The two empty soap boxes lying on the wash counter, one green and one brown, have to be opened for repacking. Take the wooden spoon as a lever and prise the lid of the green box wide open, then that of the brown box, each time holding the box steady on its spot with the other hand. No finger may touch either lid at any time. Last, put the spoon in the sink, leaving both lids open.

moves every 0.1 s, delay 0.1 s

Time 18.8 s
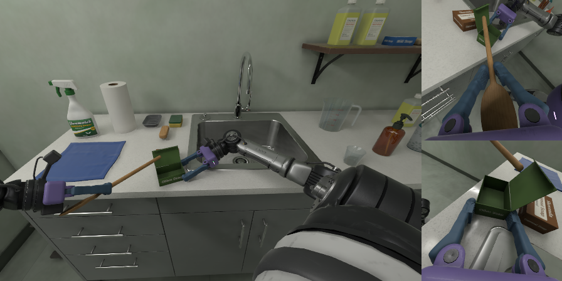C532 R476611370413535465463500593060e581590333 L432593335571547553570444456009e408589230

L497501507
L497501506
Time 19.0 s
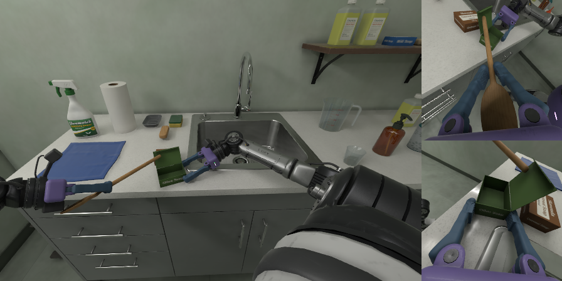C532 R476611369413535466463500593060e582589332 L432593337571547553570444456009e408588231

L497500506
R500500499500500500497
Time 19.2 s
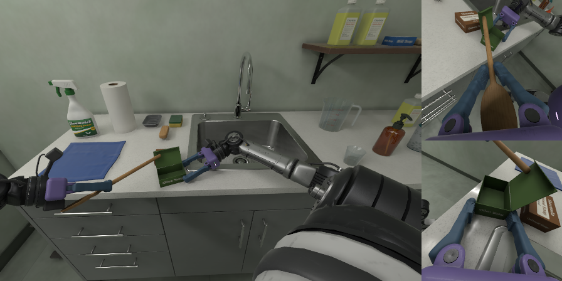C532 R476611369413535466464500593060e582589332 L431593338571547553570444455009e408587233

L500500502
hold
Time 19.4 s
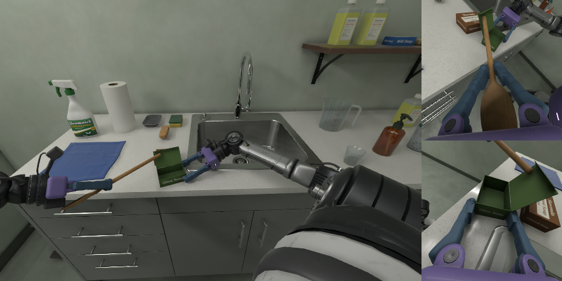C532 R476610369413535466464500593060e583589332 L431593339571546553570444455009e408586233

hold
hold
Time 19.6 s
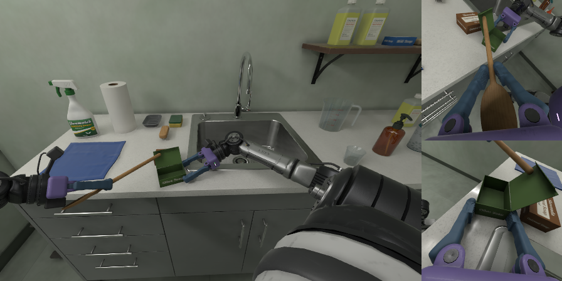C532 R476610369413535466464500593060e583589332 L431593339571546553570444455009e409586233

hold
L499500495
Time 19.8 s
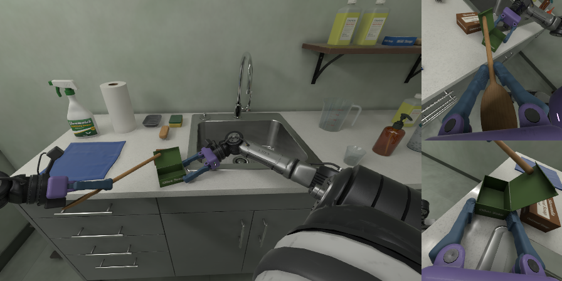C532 R476610369413535466464500593060e583589332 L431593339571546553570444455009e409586233

R500500500500499500516 L498500489499498501500
L498496483498496506500e494510484
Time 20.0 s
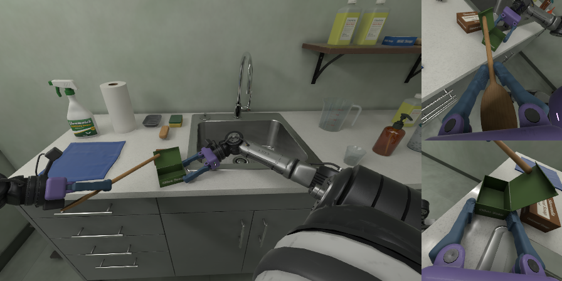C532 R476610369413535466464500593060e583589332 L431593337570547554571444456009e408587232

R501500500 L498492479497493510500
R506498502 L499494482497492512500
